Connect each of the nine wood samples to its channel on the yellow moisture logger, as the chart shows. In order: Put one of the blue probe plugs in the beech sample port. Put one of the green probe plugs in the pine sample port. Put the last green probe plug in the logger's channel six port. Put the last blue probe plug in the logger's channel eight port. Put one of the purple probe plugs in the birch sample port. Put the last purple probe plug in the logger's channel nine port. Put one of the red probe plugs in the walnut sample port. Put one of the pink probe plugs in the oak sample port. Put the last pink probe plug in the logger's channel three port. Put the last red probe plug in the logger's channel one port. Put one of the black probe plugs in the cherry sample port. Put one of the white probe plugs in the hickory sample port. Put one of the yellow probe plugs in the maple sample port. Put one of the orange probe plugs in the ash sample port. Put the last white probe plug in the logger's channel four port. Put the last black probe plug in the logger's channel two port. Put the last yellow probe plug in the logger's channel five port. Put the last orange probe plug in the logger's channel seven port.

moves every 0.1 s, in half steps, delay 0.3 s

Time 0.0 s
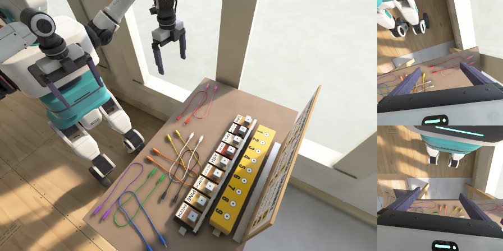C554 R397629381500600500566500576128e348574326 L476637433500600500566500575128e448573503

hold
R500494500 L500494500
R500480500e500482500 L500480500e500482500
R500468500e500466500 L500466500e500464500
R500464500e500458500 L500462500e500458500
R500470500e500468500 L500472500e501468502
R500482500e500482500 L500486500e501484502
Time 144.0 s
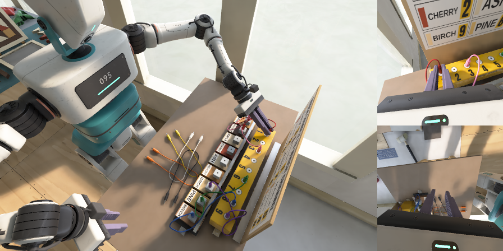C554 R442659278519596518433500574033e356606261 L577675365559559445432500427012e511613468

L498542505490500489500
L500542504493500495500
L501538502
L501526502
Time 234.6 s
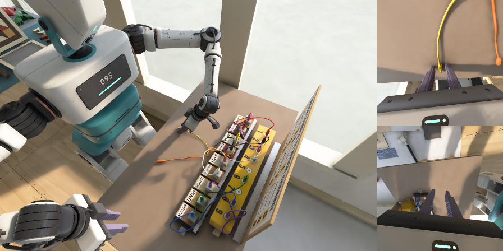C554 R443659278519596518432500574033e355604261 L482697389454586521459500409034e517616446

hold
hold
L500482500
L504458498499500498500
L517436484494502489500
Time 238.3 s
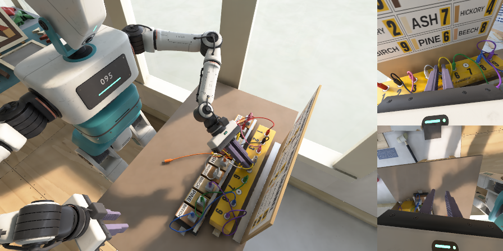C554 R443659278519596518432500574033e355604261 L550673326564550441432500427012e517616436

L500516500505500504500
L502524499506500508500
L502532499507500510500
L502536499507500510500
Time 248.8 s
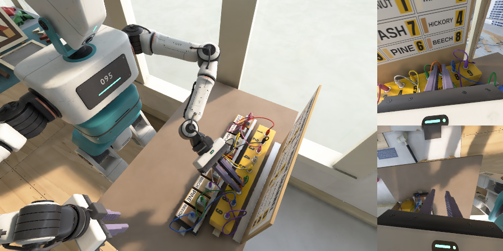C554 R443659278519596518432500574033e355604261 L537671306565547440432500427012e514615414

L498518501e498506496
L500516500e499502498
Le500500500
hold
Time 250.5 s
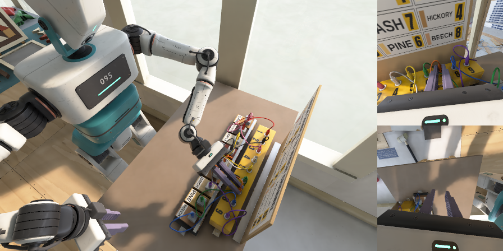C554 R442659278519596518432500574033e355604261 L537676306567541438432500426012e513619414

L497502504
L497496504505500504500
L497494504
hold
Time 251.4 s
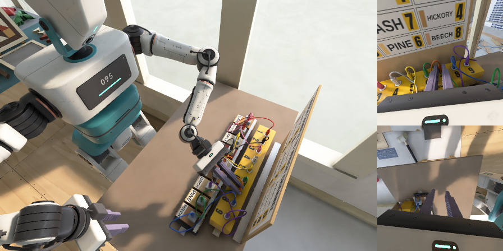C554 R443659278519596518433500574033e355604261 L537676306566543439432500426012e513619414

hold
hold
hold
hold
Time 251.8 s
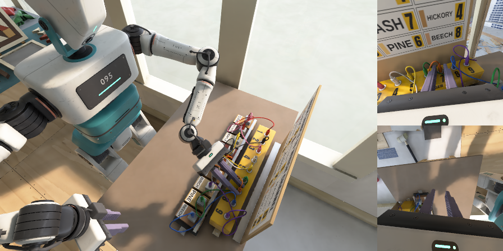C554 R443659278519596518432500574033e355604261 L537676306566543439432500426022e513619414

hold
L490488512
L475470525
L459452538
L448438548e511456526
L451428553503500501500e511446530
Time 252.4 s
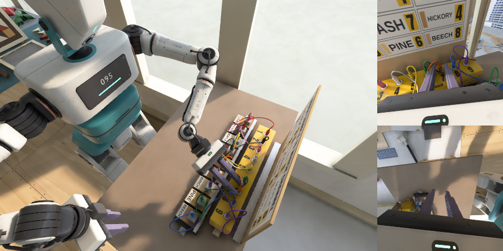C554 R443659278519596518432500574033e355604261 L536674307566543439432500426027e513618414

Re502502499 L460428557507500505500e510448540
L478452577515500515500e510450567
Re498494501 L497484601522498525503e509450590
L503500614528498531500
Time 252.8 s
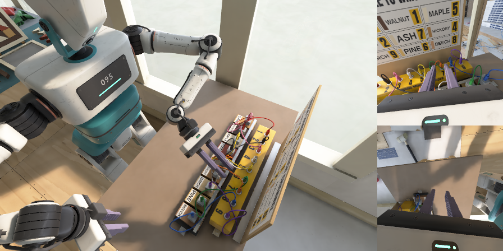C554 R443659278519596518433500574033e355605261 L525660318566545439432500427028e516610421

L503502614528500531500
L502508614527500529500
L503504614526500527500
L503500614523500526500
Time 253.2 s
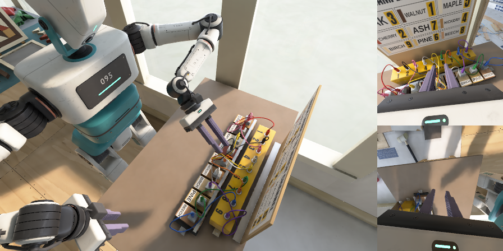C554 R443659278519596518432500574033e355604261 L524656340556565449432500426028e517599439

L502500614519500524500
L503502614518500522500
L503500614519500519503
L505498613517500516500
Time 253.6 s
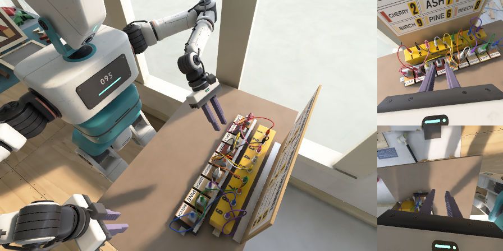C554 R443659278519596518432500574033e355604261 L525657365542582461432500427031e513595461

L504498606515500515500
L505500586512500514500
L505500561510498511500
L503500532
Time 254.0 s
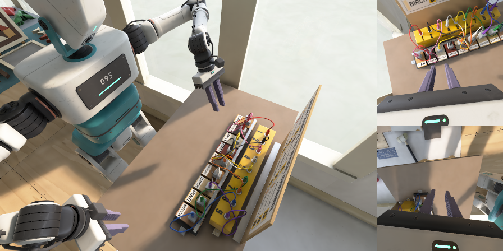C554 R443659278519596518432500574033e355604261 L525657389530591471432500427034e504598481

L501500511
hold
hold
hold
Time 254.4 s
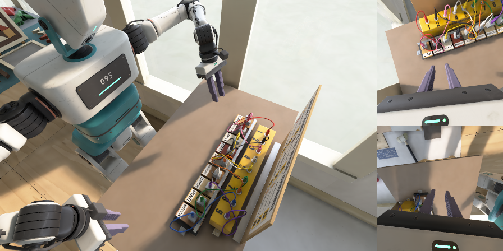C554 R443659278519596518433500574033e355604261 L526657400525594476432500426034e498601490

hold
hold
hold
hold
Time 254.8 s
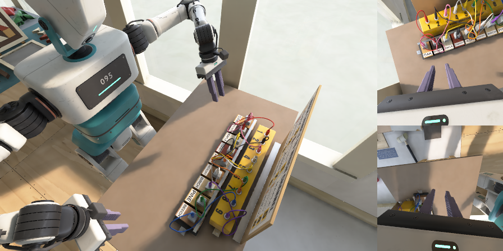C554 R443659278519596518432500574033e355604261 L526657400525594477432500426034e498601490

hold
hold
hold
hold
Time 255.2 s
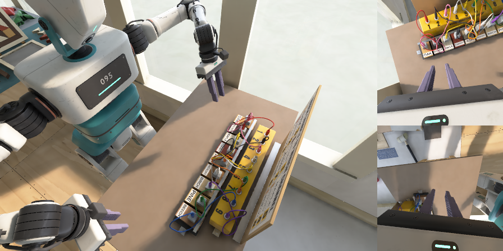C554 R443659278519596518432500574033e355604261 L526657400525594477432500426034e498601490

hold
hold
hold
hold
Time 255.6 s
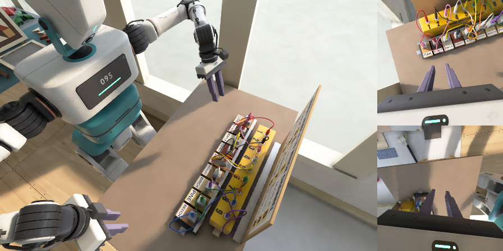C554 R443659278519596518432500574033e355604261 L526657400525594477432500426034e498601490

done
